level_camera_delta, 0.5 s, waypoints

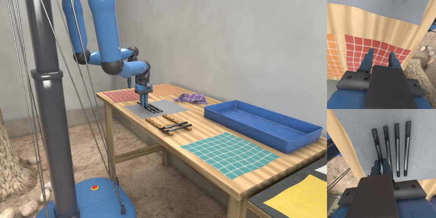R -110 439 1359, 0 100 -1, 84 0 54, 11. L -196 377 1565, -1 100 0, -84 -1 -55, 45. Base. Camera 478, 0 32 95, 100 -1 0

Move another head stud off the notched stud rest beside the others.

R500515501500500500489 L500500500 B500500500
